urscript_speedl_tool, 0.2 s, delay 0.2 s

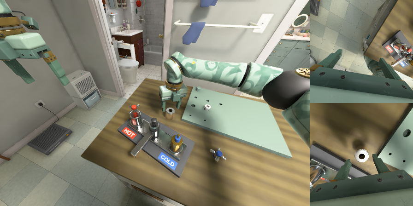R 78 365 355, 1 100 -2, 97 0 24, 64. L -339 168 284, 0 100 0, 100 0 -8, 110. Base. Camera 441, 0 69 73, 100 0 0

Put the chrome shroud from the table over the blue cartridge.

speedl(in_tool([0.005, 0.003, 0.010, 0.02, 0.02, 0.00]), a=5) # right
rq_move(106) # right
speedl(in_tool([0.000, 0.000, 0.000, 0.00, 0.00, 0.00]), a=5) # left
rq_move(0) # left
set_base([0.000, 0.000, 0.00])
